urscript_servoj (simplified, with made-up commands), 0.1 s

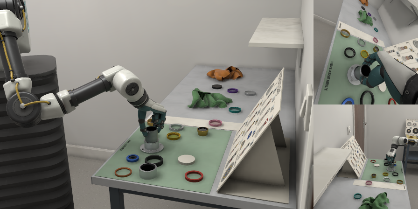R joints 2 33 108 46 -72 -18, 443 -323 70, -1 0 -100, 88 47 0, 37, tips 13 20 124, 24 72 125, 6 73 125, -10 41 58, -21 41 52. Torso joints 404. Base. Camera 159 -1483 604, 24 91 -34, 96 -27 -3
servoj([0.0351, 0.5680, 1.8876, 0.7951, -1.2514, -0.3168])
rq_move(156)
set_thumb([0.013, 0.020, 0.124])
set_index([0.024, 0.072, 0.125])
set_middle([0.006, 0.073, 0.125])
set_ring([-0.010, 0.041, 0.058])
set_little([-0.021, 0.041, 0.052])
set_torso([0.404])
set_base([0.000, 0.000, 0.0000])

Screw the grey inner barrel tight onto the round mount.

servoj([-0.0001, 0.3963, 1.9496, 0.3413, -1.2737, 0.1207])
rq_move(194)
set_thumb([0.018, 0.034, 0.122])
set_index([0.023, 0.063, 0.124])
set_middle([0.006, 0.066, 0.124])
set_ring([-0.011, 0.042, 0.057])
set_base([0.000, 0.000, -0.0002])
